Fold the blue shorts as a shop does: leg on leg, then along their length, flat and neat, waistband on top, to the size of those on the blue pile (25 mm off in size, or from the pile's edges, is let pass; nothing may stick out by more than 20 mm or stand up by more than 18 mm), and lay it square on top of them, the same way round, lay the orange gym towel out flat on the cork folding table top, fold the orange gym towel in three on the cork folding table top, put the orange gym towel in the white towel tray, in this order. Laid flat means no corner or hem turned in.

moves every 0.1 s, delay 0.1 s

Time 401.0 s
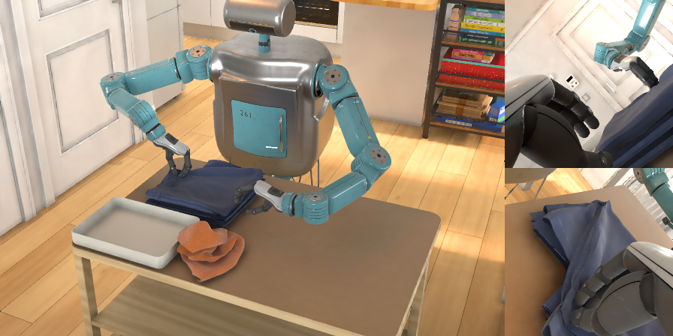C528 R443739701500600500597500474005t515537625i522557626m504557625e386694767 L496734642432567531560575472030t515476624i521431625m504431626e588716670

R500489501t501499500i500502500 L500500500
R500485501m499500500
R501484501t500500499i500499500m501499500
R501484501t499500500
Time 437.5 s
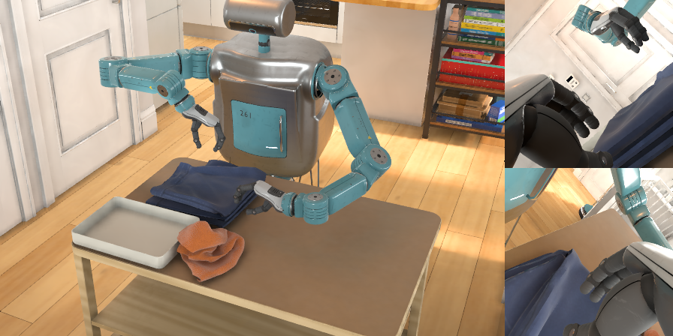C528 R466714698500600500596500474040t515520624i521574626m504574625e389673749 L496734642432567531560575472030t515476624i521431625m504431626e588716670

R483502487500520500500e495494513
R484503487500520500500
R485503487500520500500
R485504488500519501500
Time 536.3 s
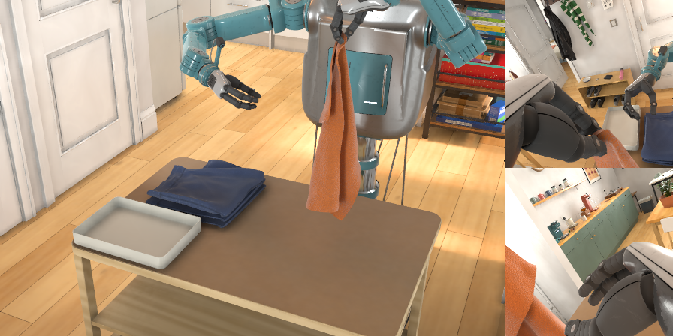C528 R502656650592534484483500402030t515524625i521569625m504569625e462642754 L554606623478592531597518518000t514461626i521447626m503450626e631616639

hold
hold
hold
hold
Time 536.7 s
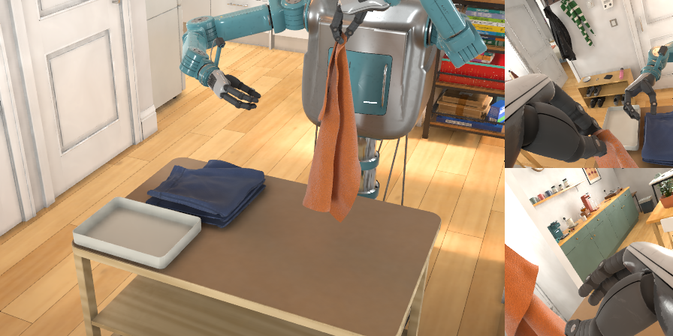C528 R502656650592534484483500402030t515524625i521569625m504569625e462642754 L554606623478592531597518518000t514461626i521447626m503450626e631616639

hold
hold
hold
hold
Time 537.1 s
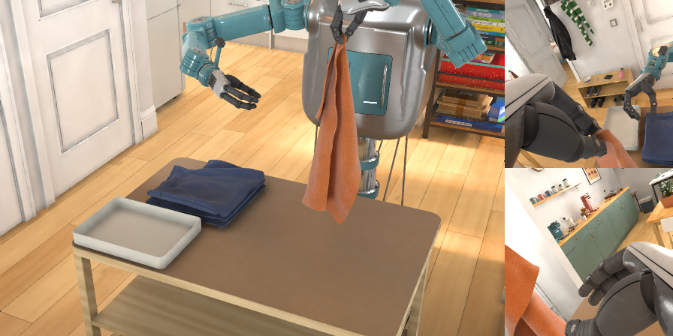C528 R502656650592534484483500402030t515524625i521569625m504569625e462642754 L554606623478592531597518518000t514461626i521447626m503450626e631616639

hold
hold
hold
hold
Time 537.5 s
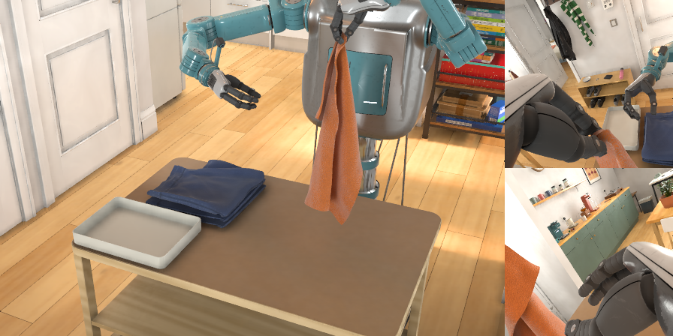C528 R502656650592534484483500402030t515524625i521569625m504569625e462642754 L554606623478592531597518517000t514461626i521447626m503450626e631616639

hold
hold
hold
hold
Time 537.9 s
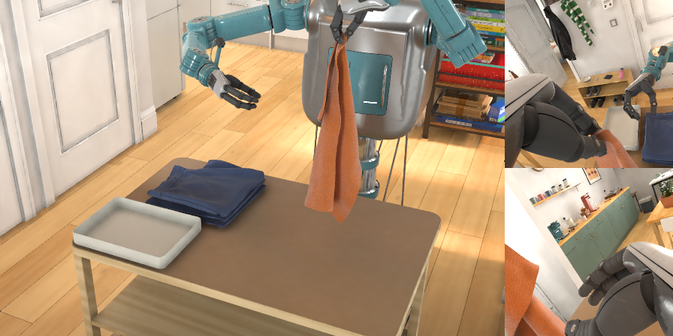C528 R502656650592534484483500402030t515524625i521569625m504569625e462642754 L554606623478592531597518518000t514461626i521447626m503450626e631616639

hold
hold
hold
hold
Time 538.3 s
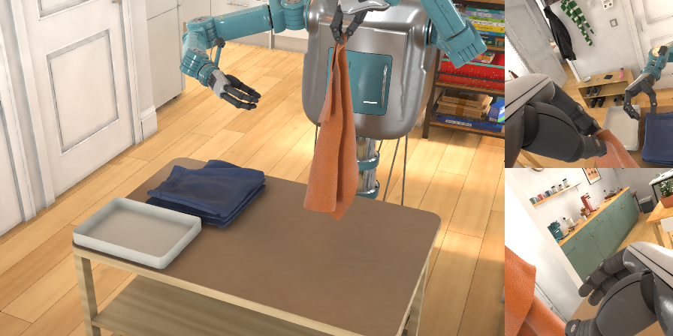C528 R502656650592534484483500402030t515524625i521569625m504569625e462642754 L554606623478592531597518518000t514461626i521447626m503450626e631616639

hold
hold
hold
hold
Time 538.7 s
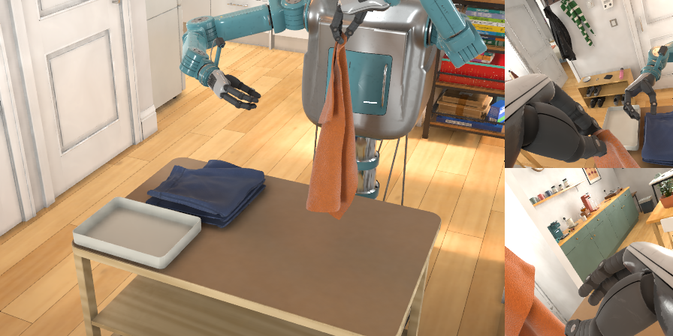C528 R502656650592534484483500402030t515524625i521569625m504569625e462642754 L554606623478592531597518518000t514461626i521447626m503450626e631616639

hold
hold
hold
hold
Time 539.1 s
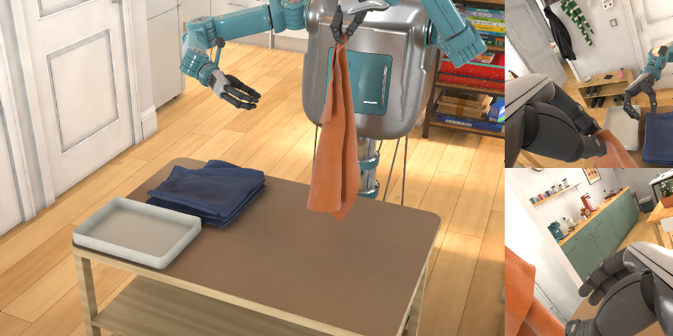C528 R502656650592534484483500402030t515524625i521569625m504569625e462642754 L554606623478592531597518518000t514461626i521447626m503450626e631616639

hold
hold
hold
hold
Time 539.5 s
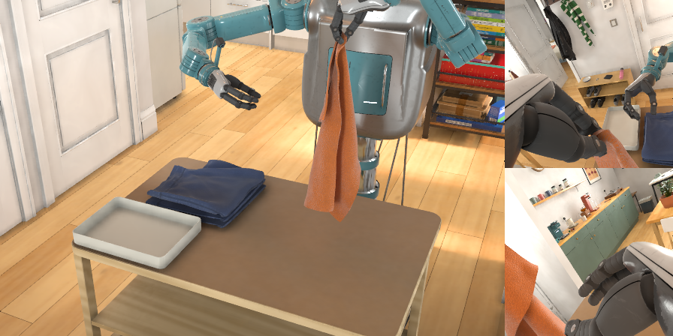C528 R502656650592534484483500402030t515524625i521569625m504569625e462642754 L554606623478592531597518518000t514461626i521447626m503450626e631616639

hold
hold
hold
hold
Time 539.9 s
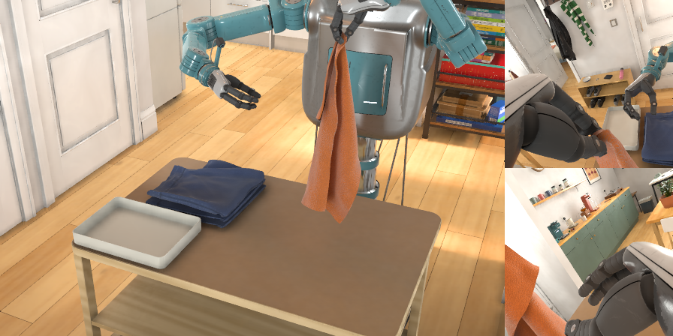C528 R502656650592534484483500402030t515524625i521569625m504569625e462642754 L554606623478592531597518518000t514461626i521447626m503450626e631616639

hold
hold
hold
hold
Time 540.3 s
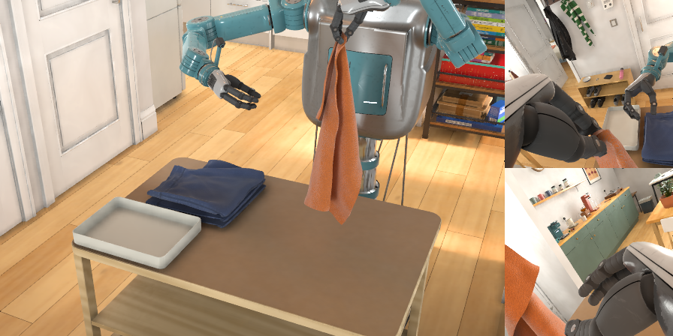C528 R502656650592534484483500402030t515524625i521569625m504569625e462642754 L554606623478592531597518517000t514461626i521447626m503450626e631616639

hold
hold
hold
hold
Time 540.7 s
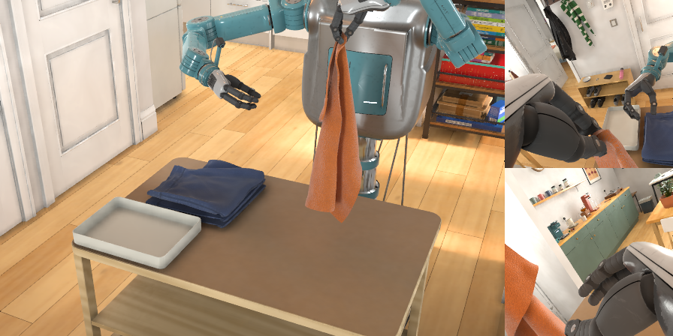C528 R502656650592534484483500402030t515524625i521569625m504569625e462642754 L554606623478592531597518517000t514461626i521447626m503450626e631616639

hold
hold
hold
hold
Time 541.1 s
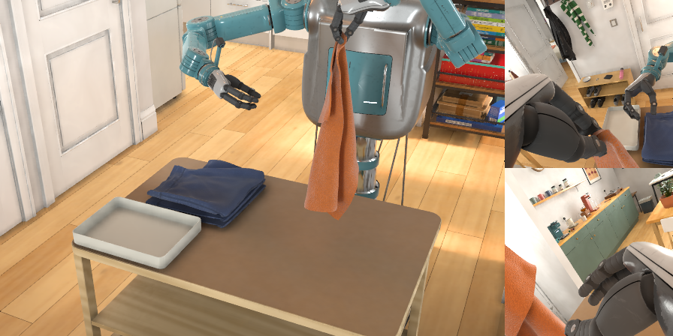C528 R502656650592534484483500402030t515524625i521569625m504569625e462642754 L554606623478592531597518518000t514461626i521447626m503450626e631616639

hold
hold
hold
hold
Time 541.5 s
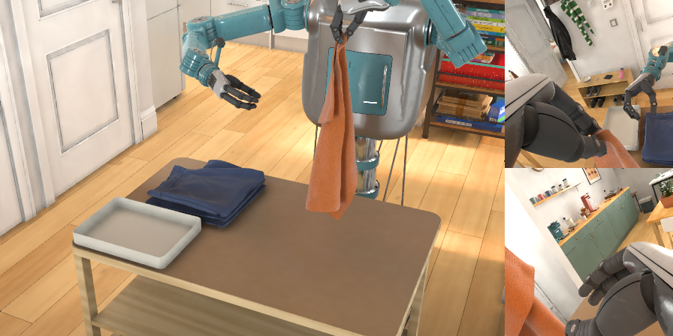C528 R502656650592534484483500402030t515524625i521569625m504569625e462642754 L554606623478592531597518518000t514461626i521447626m503450626e631616639

hold
hold
hold
hold
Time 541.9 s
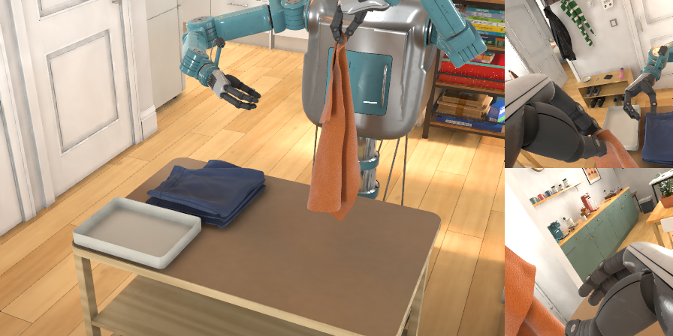C528 R502656650592534484483500402030t515524625i521569625m504569625e462642754 L554606623478592531597518518000t514461626i521447626m503450626e631616639

hold
hold
hold
hold
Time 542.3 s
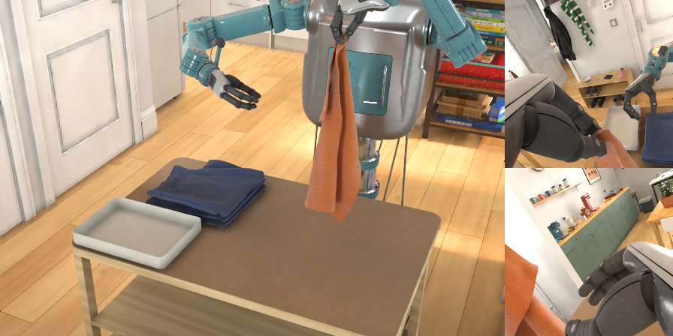C528 R502656650592534484483500402030t515524625i521569625m504569625e462642754 L554606623478592531597518518000t514461626i521447626m503450626e631616639

hold
hold
hold
hold
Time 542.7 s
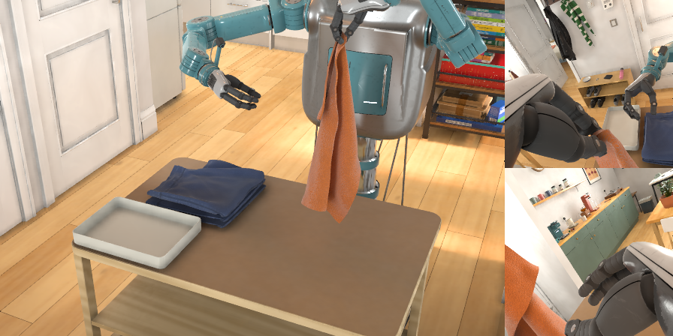C528 R502656650592534484483500402030t515524625i521569625m504569625e462642754 L554606623478592531597518518000t514461626i521447626m503450626e631616639

hold
hold
hold
hold
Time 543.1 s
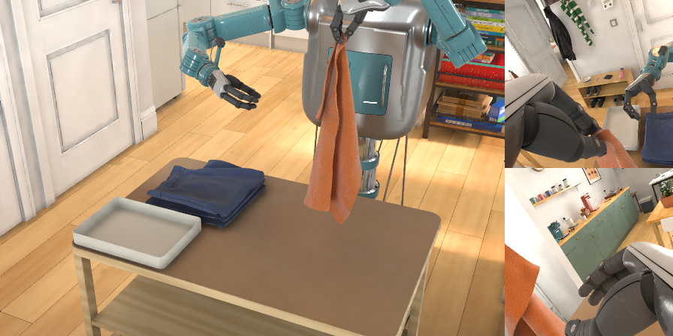C528 R502656650592534484483500402030t515524625i521569625m504569625e462642754 L554606623478592531597518518000t514461626i521447626m503450626e631616639

hold
hold
hold
hold
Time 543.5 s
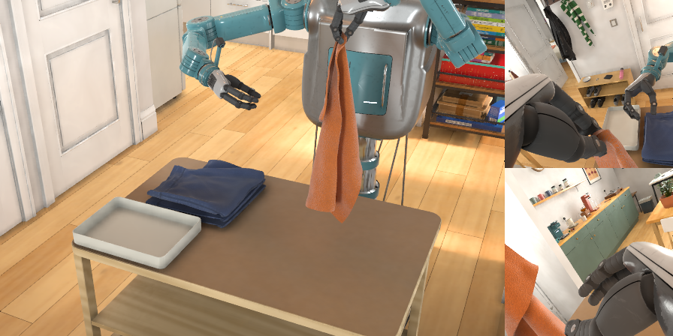C528 R502656650592534484483500402030t515524625i521569625m504569625e462642754 L554606623478592531597518518000t514461626i521447626m503450626e631616639

hold
hold
hold
hold
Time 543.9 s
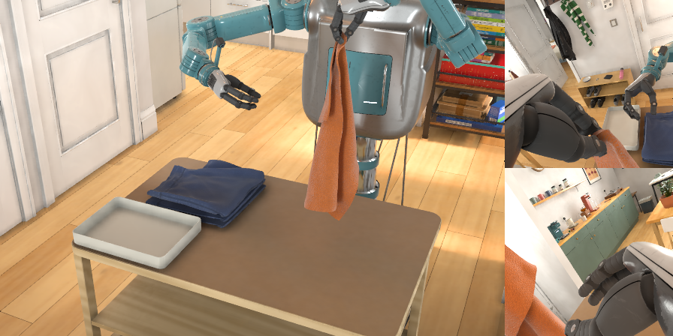C528 R502656650592534484483500402030t515524625i521569625m504569625e462642754 L554606623478592531597518518000t514461626i521447626m503450626e631616639

hold
hold
hold
hold
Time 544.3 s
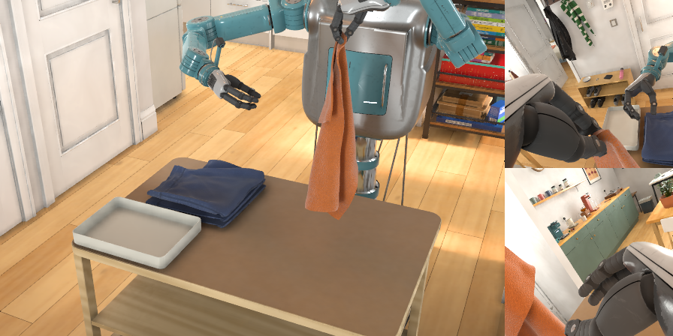C528 R502656650592534484483500402030t515524625i521569625m504569625e462642754 L554606623478592531597518517000t514461626i521447626m503450626e631616639

hold
hold
hold
hold
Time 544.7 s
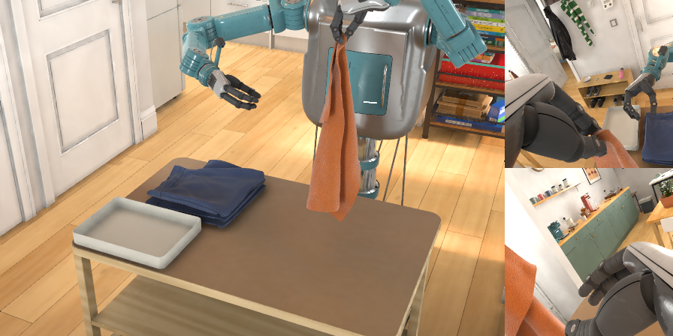C528 R502656650592534484483500402030t515524625i521569625m504569625e462642754 L554606623478592531597518518000t514461626i521447626m503450626e631616639

hold
hold
hold
hold
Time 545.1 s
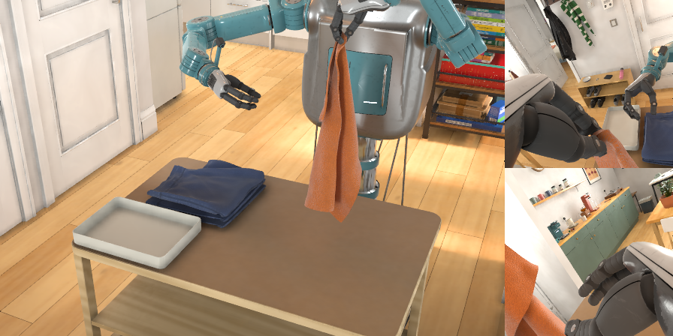C528 R502656650592534484483500402030t515524625i521569625m504569625e462642754 L554606623478592531597518518000t514461626i521447626m503450626e631616639

hold
hold
hold
hold
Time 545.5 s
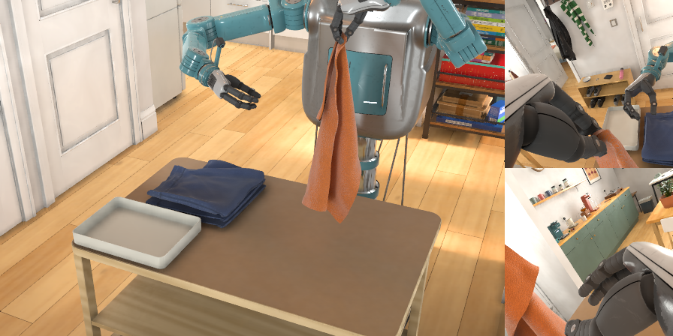C528 R502656650592534484483500402030t515524625i521569625m504569625e462642754 L554606623478592531597518518000t514461626i521447626m503450626e631616639

hold
hold
hold
hold
